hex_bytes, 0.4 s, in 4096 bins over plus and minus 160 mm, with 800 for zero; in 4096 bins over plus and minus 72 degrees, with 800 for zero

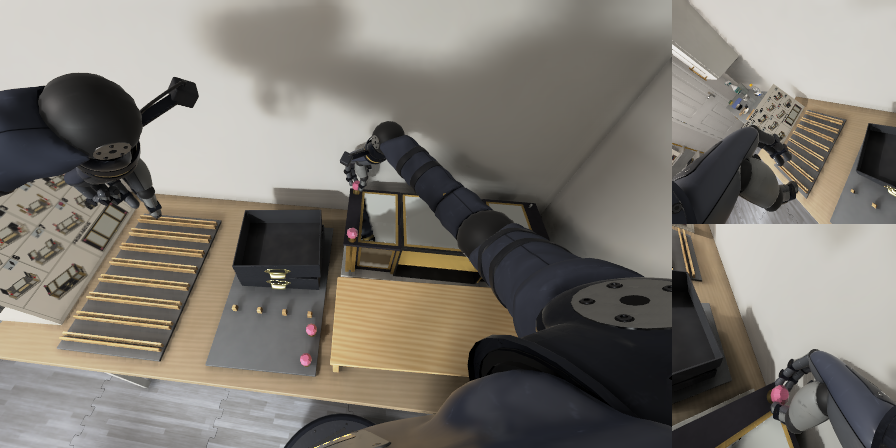R 62 622 634, 6 99 -9, -51 11 85, 20, tips 15 29 124, 24 64 125, 6 65 125, -9 40 61, -21 40 55. L -296 352 315, 0 100 -1, 82 0 -57, 29, tips 15 -25 124, 24 -68 125, 7 -69 125, -10 -40 66, -21 -39 60. Base. Head -25 52. Camera 827, 0 79 62, 100 0 0

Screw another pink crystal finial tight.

80D80D7FB7F288FCD9F2B8017F380E8037F48018008008007F580A7CD7FD80E7E7800800800800800800B2C800800800800800800800800800800800800800800800800800800800800
